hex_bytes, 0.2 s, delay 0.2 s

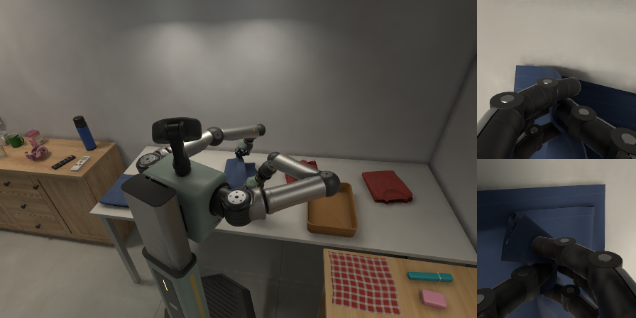R -34 1010 1072, -54 83 11, -83 -55 10, 1, tips 0 -13 142, 23 -11 141, 0 6 148, -23 -8 142. L -56 1022 1478, -37 87 33, 91 41 -5, 1, tips 0 9 143, 23 10 141, 0 -10 148, -23 0 144. Base. Camera 1108, -4 58 81, 100 7 0

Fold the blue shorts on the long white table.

7FD808804800800800FFF8008008008008008008008008008008008008037F9806800800800FFF800800800800800800800800800800800800800800800
